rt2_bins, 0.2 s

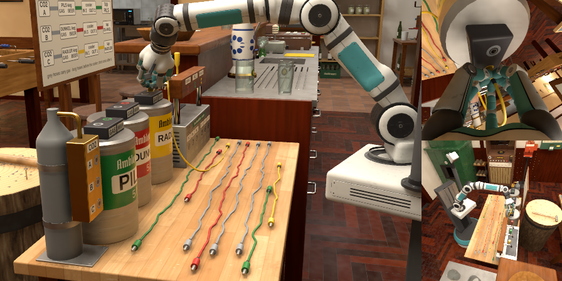R 754 215 305, 54 -30 -78, 70 -35 62, 9, tips 0 -10 142, 11 -2 142, 9 10 143, -9 11 144, -11 -2 142. Base. Camera -281 1355 547, 56 -79 -27, -82 -58 0

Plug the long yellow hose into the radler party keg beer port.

0 127 128 130 125 124 128 255 128 128 128 128 128 128 128 128 128 128 128 128 128 128 128 128 128 128
